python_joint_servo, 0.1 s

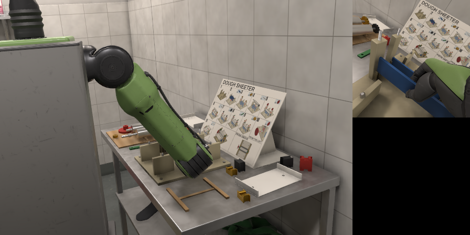R joints -3 35 126 -104 78, 414 -367 75, 13 3 -99, 38 -92 2, 2, tips 15 38 125, 21 56 125, 4 54 125, -13 51 122. Torso joints 760. Base. Camera -729 -159 533, 94 -19 -28, -22 -97 -6
arm.servo_j([-0.060, 0.608, 2.198, -1.813, 1.363])
arm.gripper.move(0.002)
arm.move_thumb(0.015, 0.038, 0.125)
arm.move_index(0.021, 0.056, 0.125)
arm.move_middle(0.004, 0.054, 0.125)
arm.move_ring(-0.013, 0.051, 0.122)
torso.move(0.760)
base.move(0.000, 0.000, 0.000)

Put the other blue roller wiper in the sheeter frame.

arm.servo_j([-0.061, 0.609, 2.196, -1.809, 1.363])
arm.gripper.move(0.000)
arm.move_thumb(0.014, 0.049, 0.121)
arm.move_index(0.021, 0.050, 0.123)
arm.move_middle(0.004, 0.050, 0.124)
arm.move_ring(-0.012, 0.050, 0.121)
